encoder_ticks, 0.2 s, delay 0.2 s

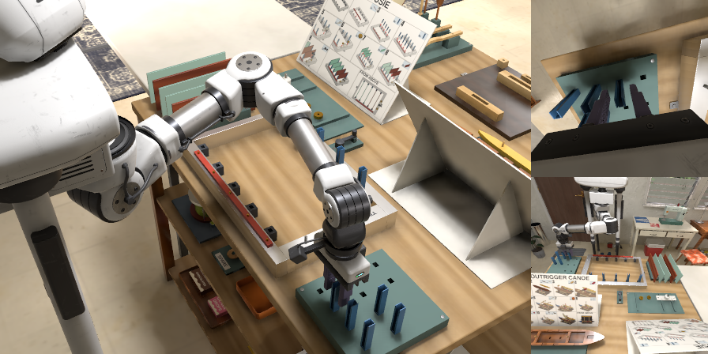R joints -21 99 94 121 84 82 82, 566 -261 80, 0 0 -100, 0 100 0, 36. Torso joints 617. Base. Camera 87 -824 992, 38 66 -65, 86 -50 0
1805,3176,3120,3420,3005,2979,2977,36,617,0,0,2048

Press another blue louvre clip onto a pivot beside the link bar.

1805,3173,3126,3421,3012,2974,2976,36,617,0,0,2048
